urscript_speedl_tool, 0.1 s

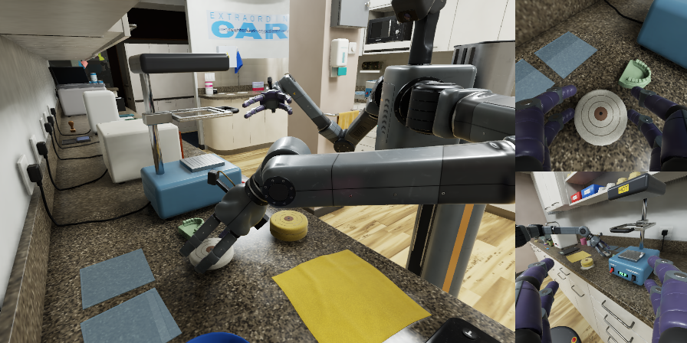R 35 155 1098, -19 14 -97, -97 9 20, 151, tips 22 -87 176, 22 87 176, -22 87 176, -22 -87 176. L -121 355 500, -64 74 20, 30 0 95, 89, tips 22 58 176, 22 -50 176, -22 -55 176, -22 55 176. Camera 395, -1 36 93, 100 2 0

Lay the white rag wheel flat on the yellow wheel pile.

speedl(in_tool([0.000, 0.000, 0.000, 0.00, 0.00, 0.00]), a=5) # right
rq_move(0) # right
set_thumb([0.000, 0.000, 0.000]) # right
set_index([0.000, 0.000, 0.000]) # right
set_middle([0.000, 0.000, 0.000]) # right
set_ring([0.000, 0.000, 0.000]) # right
speedl(in_tool([0.060, 0.030, -0.105, -0.11, -0.03, 0.08]), a=5) # left
rq_move(125) # left
set_thumb([0.000, -0.015, -0.005]) # left
set_index([0.000, 0.014, -0.005]) # left
set_middle([0.000, 0.017, 0.000]) # left
set_ring([0.000, -0.014, -0.006]) # left
